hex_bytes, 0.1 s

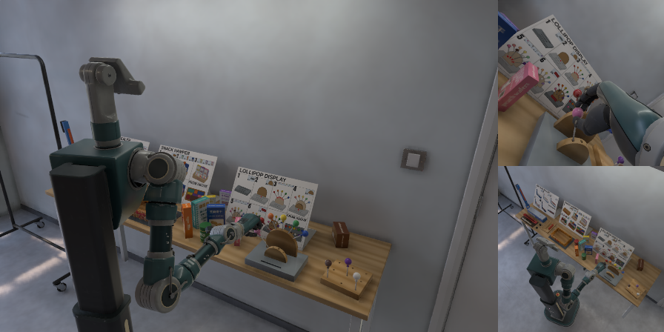R 34 748 1188, 50 76 42, 34 -62 71, 17, tips 15 32 124, 23 63 125, 7 64 125, -10 43 56, -22 42 51. Base. Camera 884, 0 36 93, 100 -1 0

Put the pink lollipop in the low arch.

7E17E582B800800800FA0800800800800800800800800800800800800800800800800800800
